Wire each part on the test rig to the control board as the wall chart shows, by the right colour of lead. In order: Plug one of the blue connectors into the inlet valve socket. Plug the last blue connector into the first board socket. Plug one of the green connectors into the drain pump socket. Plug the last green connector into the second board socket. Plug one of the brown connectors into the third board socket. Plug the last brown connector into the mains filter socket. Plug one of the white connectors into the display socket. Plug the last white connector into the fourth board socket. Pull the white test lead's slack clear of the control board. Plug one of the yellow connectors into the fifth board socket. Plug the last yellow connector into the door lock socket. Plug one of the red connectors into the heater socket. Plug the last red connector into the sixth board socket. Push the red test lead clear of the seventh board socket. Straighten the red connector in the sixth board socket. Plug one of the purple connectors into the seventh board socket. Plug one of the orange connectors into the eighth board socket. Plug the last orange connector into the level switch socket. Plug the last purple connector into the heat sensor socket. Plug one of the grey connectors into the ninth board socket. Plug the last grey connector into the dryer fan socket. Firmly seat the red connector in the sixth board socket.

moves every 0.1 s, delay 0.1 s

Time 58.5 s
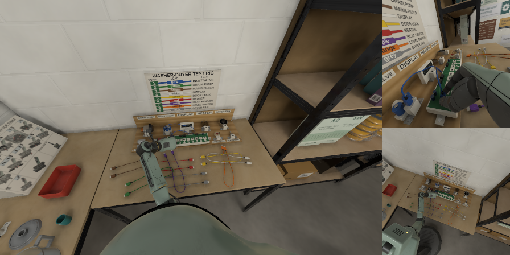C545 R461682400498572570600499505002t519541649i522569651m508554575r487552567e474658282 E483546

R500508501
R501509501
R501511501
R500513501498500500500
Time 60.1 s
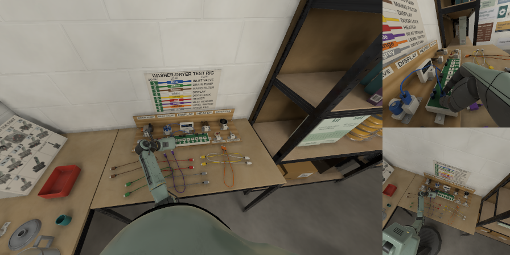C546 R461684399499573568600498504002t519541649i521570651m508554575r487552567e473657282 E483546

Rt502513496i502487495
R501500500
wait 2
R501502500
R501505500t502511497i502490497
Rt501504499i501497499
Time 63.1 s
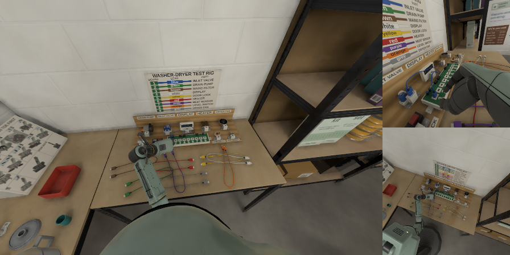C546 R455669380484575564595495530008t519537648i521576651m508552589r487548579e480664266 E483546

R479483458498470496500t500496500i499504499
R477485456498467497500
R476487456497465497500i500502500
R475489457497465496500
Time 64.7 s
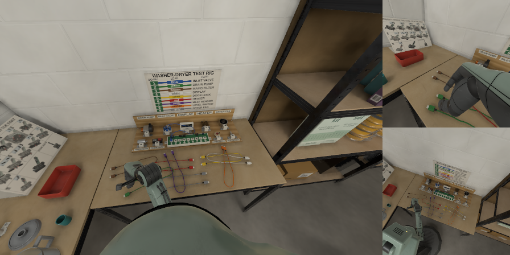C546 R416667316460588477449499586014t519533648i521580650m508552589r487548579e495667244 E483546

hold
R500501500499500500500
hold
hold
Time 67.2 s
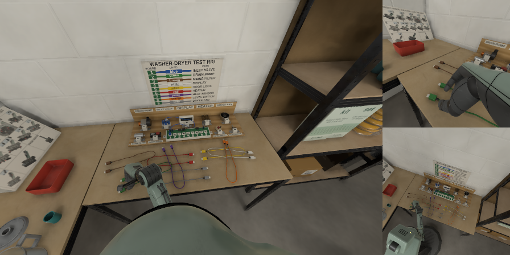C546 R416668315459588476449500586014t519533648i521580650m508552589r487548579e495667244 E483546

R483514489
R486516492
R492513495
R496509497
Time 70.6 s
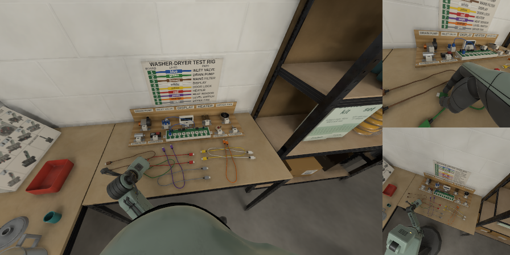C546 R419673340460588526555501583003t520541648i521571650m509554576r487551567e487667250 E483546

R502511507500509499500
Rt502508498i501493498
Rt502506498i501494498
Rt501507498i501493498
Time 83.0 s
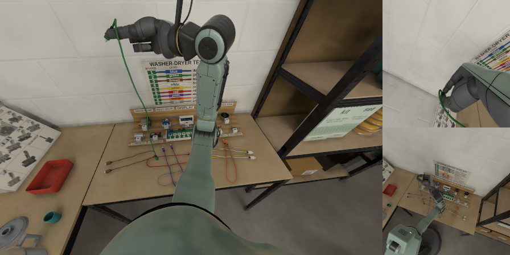C546 R450515353401502486487514598002t518542649i522571650m508554576r486551567e513600338 E483546

R537506505502510500500
R547513506501512500500
R550519506499512500500
R549522507498512501500t503513496i502487496
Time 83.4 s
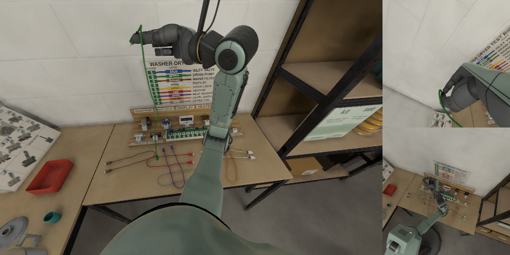C546 R469521357400502503504513599002t518542649i522571650m508554576r486551567e528605332 E483546

R548522507497512501500t503516495i502485495
R548523507495512502500t503514496i502486496
R548523507494511503500t503515495i502485495
R546524507494510503500t503514496i502486496
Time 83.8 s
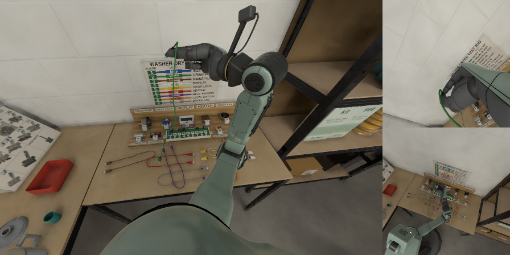C546 R491531361402499521521520596002t518542648i522571650m508554576r486551567e541615320 E483546

R540525507494509504500t503516495i502484494
R531526506493507504500t503513496i502487495
R518530504493504504500t502512497i502488496
R506534502493501505500t502513496i502487496
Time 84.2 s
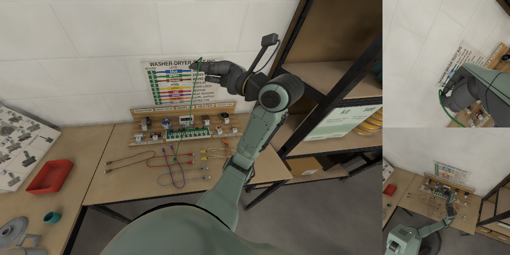C546 R505543364405496532529531591002t518542648i522571650m508554576r486551567e545625310 E483546

R491537501493498505500t502512497i501488497
R475540499493495504500t503515495i502485495
R464540497493492504500t503517495i503483494
R459537496493491504500t503520493i503480492
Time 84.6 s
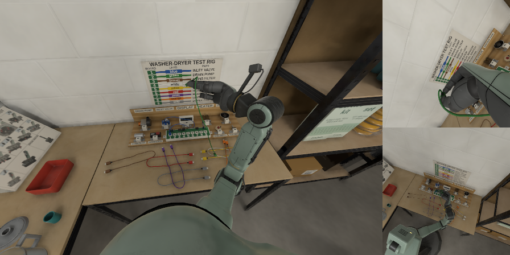C546 R496560363404492526520542589002t518542649i521571650m508554576r486551567e533639303 E483546

R456535496492490504500t504522492i504478491
R453534496491488504500t504525491i504476490
R450534496490488504500t504526490i504475490
R447535496490487503500
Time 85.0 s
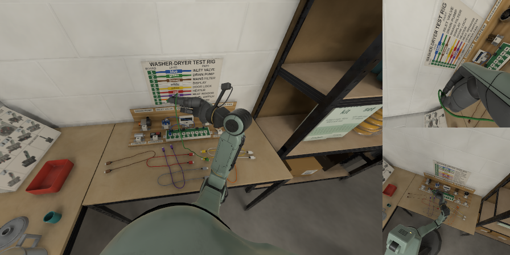C546 R475575360401487511502554584001t518542648i521571650m508554576r486551567e518649297 E483546

R445536495489488502500
R445536494489492501500
R445535494490495498500
R445535493490498496500
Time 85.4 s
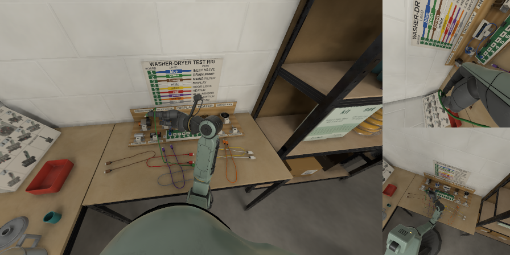C546 R451591358401486499490567574001t517543648i521571650m508554576r486551567e503656290 E483546

R445535493491500494500
R446534493492502492500
R448532493493504491500
R451530493495505490500
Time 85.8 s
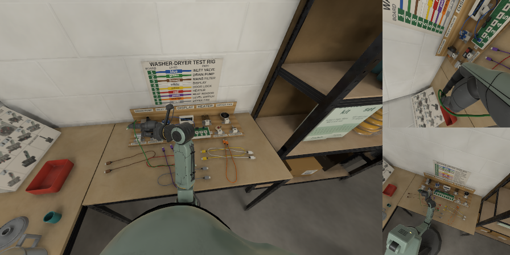C546 R427606354400496502498576565001t517543648i521571650m508554576r486551567e490659282 E483546

R452529493496506489500
R453529493496507489500
R455529493497507489500
R464528493498507489500
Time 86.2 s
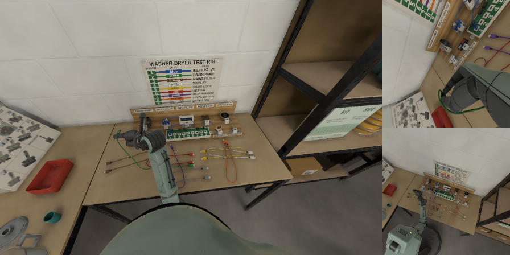C546 R406620351401512510516578560001t517543648i521571650m508554576r486551567e480660277 E483546

R476527492498507490500
R493528490499509490500
R509531487500512489500t504522493i504478492
R526532484502515489500t504519494i503481493
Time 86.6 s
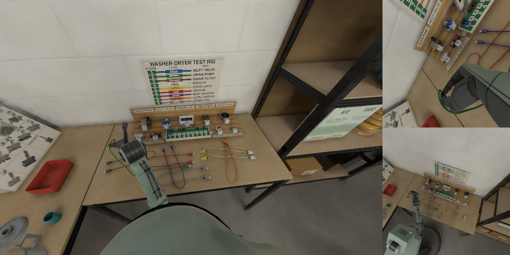C546 R402634347407528523536575556001t517543648i521571650m508554576r486551567e478663268 E483546

R538530485504518488500t505522493i504478492
R541524490504517488500t505525491i504475490
R537518496504516489500t505526490i505474489
R532513506504516491500
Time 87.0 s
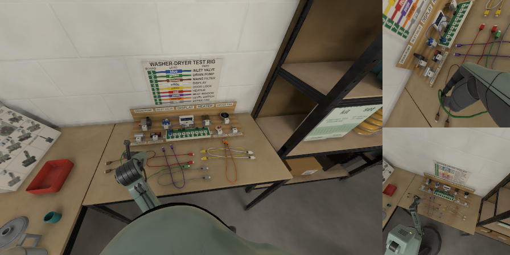C546 R419646344422541547561563547000t518543648i525571651m508554576r486551567e486666254 E483546

R526507516505515492500
R517499529506516491500t507522492i490480491
R508492541507517491500t510516494i488485493
R497487551507518490500i492482492
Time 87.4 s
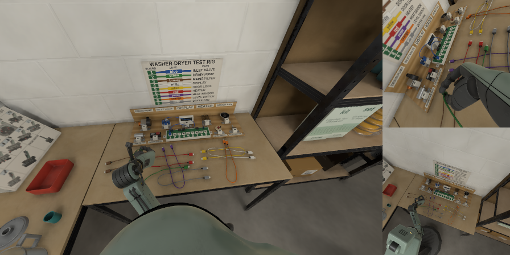C546 R428646356441544567579550536000t504551644i526568650m508554576r486551567e482665257 E483546

R489486557506517489500t517518495i500476490
R484489553504514488500
R482493548502511489500
R481495544500509489500
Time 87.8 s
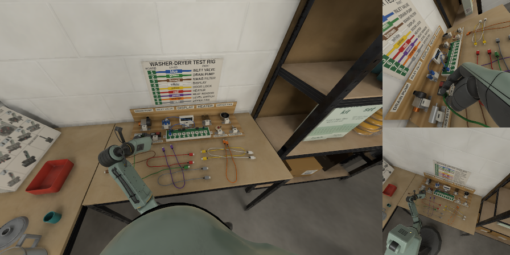C546 R424642379464548580592534521000t505551645i530564649m508554576r486551567e464657275 E483546

R480499540498507489500
R479502538496505490500
R481505535494504491500
R484509532492503491500
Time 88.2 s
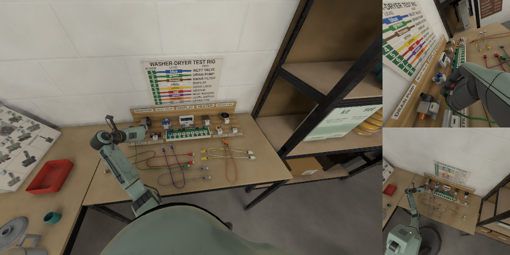C546 R415644396480557580598519511000t504553644i530562649m508554576r486551567e451645289 E483546

R487512528491501491500t517517495i496481491
R490513522492501492500
R494513516493501494500t509506499i498496498r500500501
R496511511493500495500t508506498i499496498
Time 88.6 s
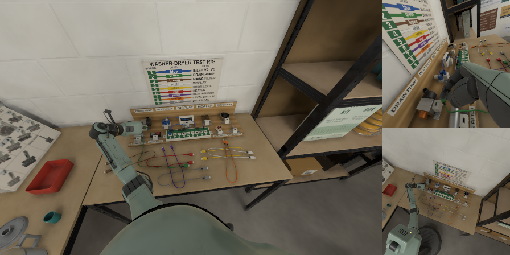C546 R411650405490567573599508507000t513562642i526550644m508555576r486551567e444634298 E483546

R498509508494500496500t507486507i496515507m500498514r501497513
R499506504497500498500t508489506i497512506
Rt509494503i498508503m500499510r500499508
Rt510506499i501496498m499500500r500501498
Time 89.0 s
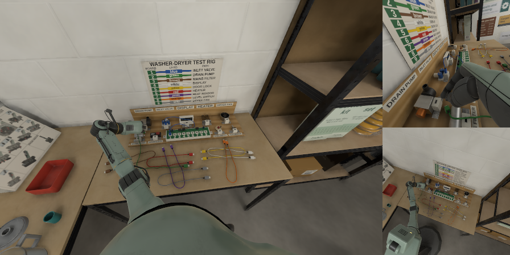C546 R411653407493572569600504506000t510559644i524553646m508552588r487549579e442631301 E483546

Rt511515494i502487493m500500496r500500496
Rt510510496i502492496m500500497r500500498
Rt507495501i500506502m500499500r500499501
Rt504478504i497522506m500500502r500500504
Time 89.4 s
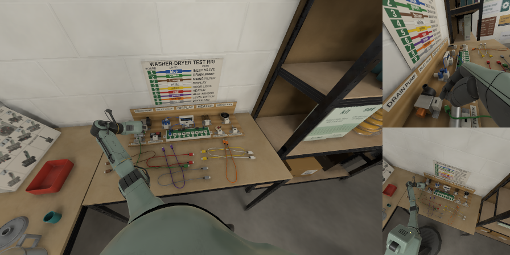C546 R411653407493572569600504506000t515562643i528550645m508553585r486549576e442631301 E483546

R500500500t502473505i496527506m500500503
Rt502475505i498526506m500500504
Rt504485503i498515503r500500501
Rt502495501i498505500
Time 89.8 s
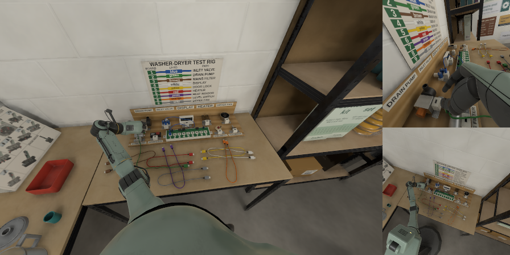C546 R411653407493572569600504506011t516535648i524578651m508553590r487549580e442631301 E483546

Ri498501500
Rt501500500i498500499
Rt501500500
R505497496499499498500
R513493489497496496500i499500500
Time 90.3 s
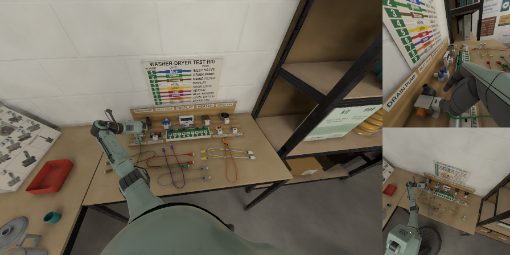C546 R411653407493572569600504507013t518534648i521578650m508553590r487549580e442632300 E483546

R522492483494492492500t501500501
R529494478490488487500
R532495476487486483500
R533497475486485482500
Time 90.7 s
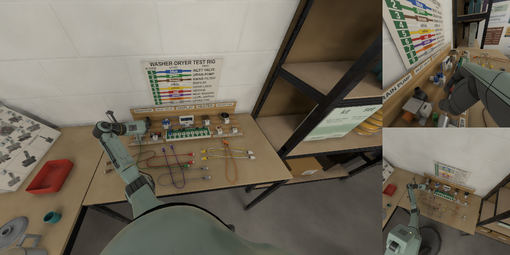C546 R421650398495580559597491522013t519533649i521578650m508553590r487549580e450642294 E483546

R533499473486484481500
R534500472486483481500t500499500i499501500
R535500472486483481500
R535501472485482480500
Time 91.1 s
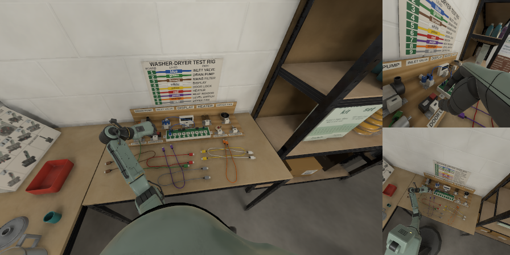C546 R437650386506591541583472549014t519533649i520579650m508553590r487549580e460651286 E483546

R535502471485482479500i500501500
R536503470485482479500
R537505469484482479500
R538506468483481478500
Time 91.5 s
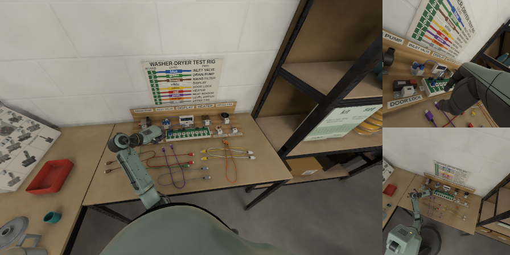C546 R454651372526593524555465576014t519533649i520579650m508553590r487549580e470659276 E483546

R538508467482480477500
R538510467482479476500
R538513467482479476500
R537516467482480477500
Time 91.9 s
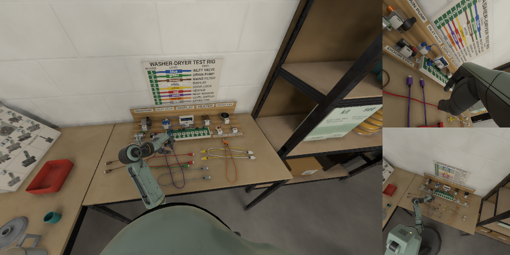C546 R472654357552584513516475596014t519533649i520580650m508553590r487549580e482665262 E483546

R531519472484482479500
R523521479487485483500
R515520487491491489500
R508516493
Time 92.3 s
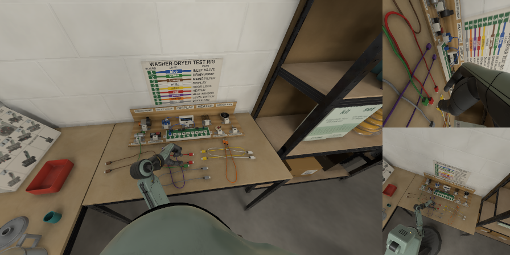C546 R485662346571569512486497599015t519533649i520580650m508553590r487549580e492667249 E483546

R502510498
R500504500
hold
hold
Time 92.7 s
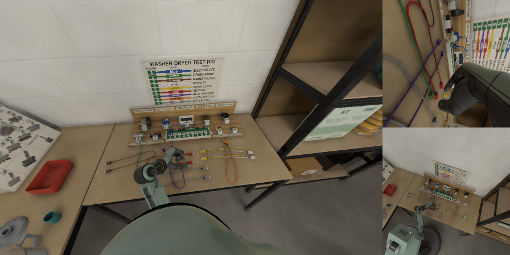C546 R486666345572568512486498599015t519533649i520580650m508553590r487549580e493667247 E483546

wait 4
R499500500
hold
hold
R500501500t501502500i500499500
R498508499500499500500t500505500i500496500
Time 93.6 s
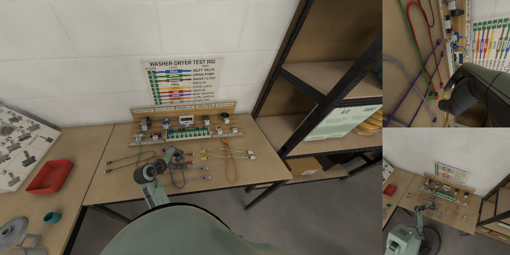C546 R486666345572568512486498599014t519533649i520580650m508553590r487549580e493667247 E483546

R495516499t500506500i500495500
R495519499t500505500i500495500
R495519499t501504499i501496499m500500499r500500499
R497515499t501507498i501493498m500500497r500500497
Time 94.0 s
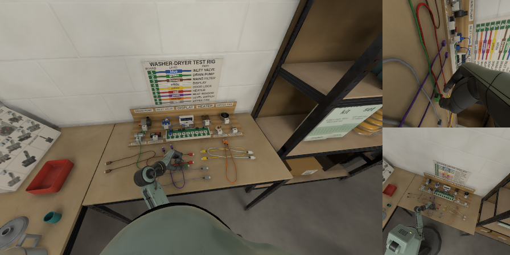C546 R484672344572568512485498599006t519539649i521574650m508553590r487549580e495667244 E483546

R499510500t500501500i500499500m500499500r500499500
R500505500t500498501m500500501r500500501
Rt499497501
Rt499497500i499503501
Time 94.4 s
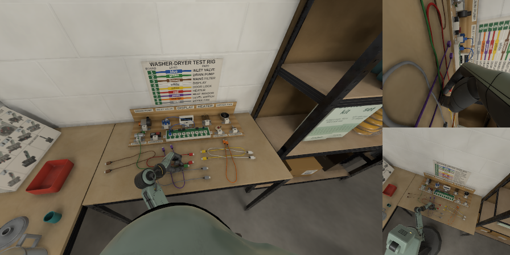C546 R483676344572568512485498599001t520542648i521570649m508552590r487548579e495667243 E483546

Rt500500501i500502501
Rt500504500i500498501
Ri500497501
Rt500506499i500496500
Rt501505500i501494500
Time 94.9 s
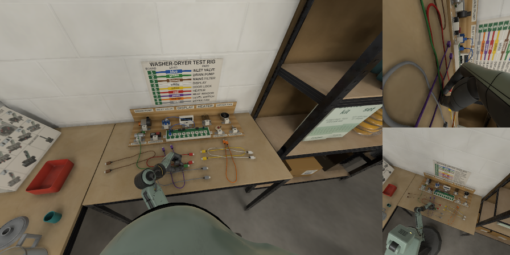C546 R483675344572568513485498599000t519544649i521569651m508553590r487549580e496667243 E483546

Rt500504500i501494499
Rt500499500i500496499
Rt500505498i501492497m500500499r500500499
R501502499t501506498i502490497m500500496r500500497
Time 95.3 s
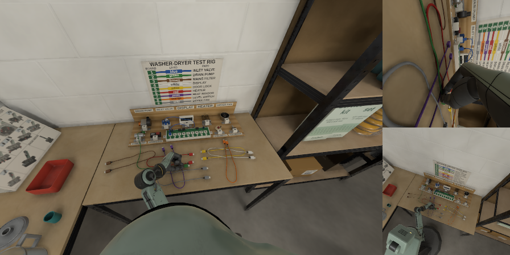C546 R483675345572568513485497599000t519547649i522567651m508553590r487549580e496667243 E483546

R502500496r500500496
R502497492m500500496
R502498489m500500496r500501497
R503499488r500501497
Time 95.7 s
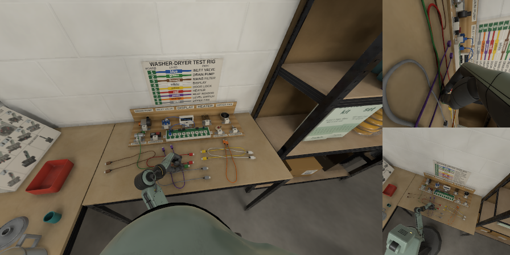C546 R484675342572568512485498599000t520548648i523564650m508553585r487549576e497667241 E483546

R502502490m500500498
R501504492
hold
hold
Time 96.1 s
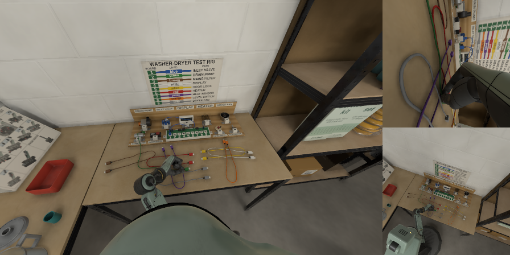C546 R484676338572568513485498599000t519549648i522564651m508553582r487550573e499667239 E483546

hold
hold
R500500500500500500500
hold
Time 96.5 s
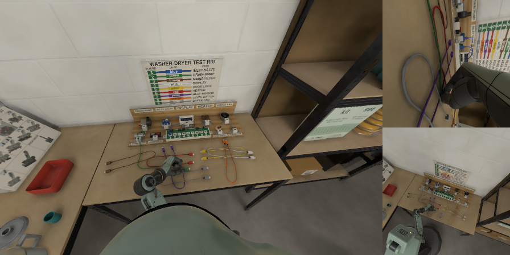C546 R484675338572568513485498599000t519549648i522564650m508553582r487550573e499667239 E483546

hold
hold
R500500500
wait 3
Rt501504499
